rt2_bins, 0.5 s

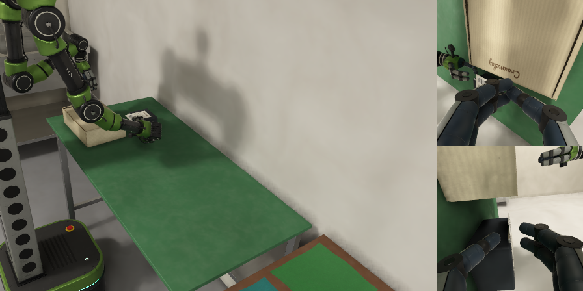R 515 -6 76, 8 100 0, 0 0 100, 26, tips 0 -22 145, 12 21 146, -12 21 147. L 390 245 198, 17 -50 -85, -6 85 -52, 0, tips 0 4 145, 12 -5 146, -12 -6 146. Base. Camera -262 -1655 1071, 54 66 -52, 81 -58 9

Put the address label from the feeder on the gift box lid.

0 127 138 128 128 128 128 203 128 128 128 128 128 128 128 128 128 128 128 128 128 128 128 254 128 128 128 128 128 128 128 128 128 128 128 128
